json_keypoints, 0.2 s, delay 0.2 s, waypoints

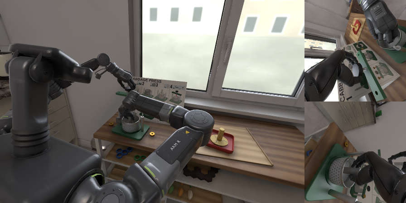R 581 33 99, 52 -11 -85, 21 98 1, 19, tips 16 28 124, 23 62 125, 5 61 125, -10 43 56, -22 41 51. L 703 110 231, 50 -1 -87, 1 100 0, 43, tips 15 -16 124, 24 -75 125, 7 -75 125, -10 -43 56, -22 -42 51. Base. Camera -25 -341 539, 84 33 -43, 38 -93 3
{"right": {"points": [519.1, 45.4, 201.1, 577.2, 13.5, 99.2, 585.5, 51.6, 99.5], "thumb": [16.0, 27.7, 124.4], "index": [23.4, 62.2, 125.4], "middle": [5.4, 61.2, 125.2], "ring": [-9.8, 42.9, 56.2], "little": [-21.7, 41.4, 51.1]}, "left": {"points": [642.9, 111.0, 334.4, 703.3, 141.9, 230.6, 702.8, 78.7, 230.6], "thumb": [15.3, -16.5, 124.4], "index": [24.4, -74.8, 125.2], "middle": [7.2, -74.5, 125.4], "ring": [-9.8, -42.8, 55.7], "little": [-22.0, -42.0, 50.8]}, "base": [0.0, 0.0, 0.000]}

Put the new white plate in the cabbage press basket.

{"right": {"points": [519.8, 45.3, 197.5, 579.6, 21.0, 95.7, 584.6, 43.9, 95.8], "thumb": [16.5, 43.8, 119.4], "index": [22.6, 54.3, 123.1], "middle": [5.3, 53.8, 122.2], "ring": [-9.9, 42.8, 55.9], "little": [-20.7, 40.1, 52.5]}, "left": {"points": [643.1, 111.1, 334.4, 703.2, 134.9, 230.5, 702.8, 86.8, 230.3], "thumb": [18.7, -53.7, 113.3], "index": [21.8, -54.9, 120.2], "middle": [6.1, -55.9, 118.4], "ring": [-9.9, -43.1, 55.6], "little": [-20.8, -40.2, 52.3]}, "base": [0.0, -0.2, 0.000]}
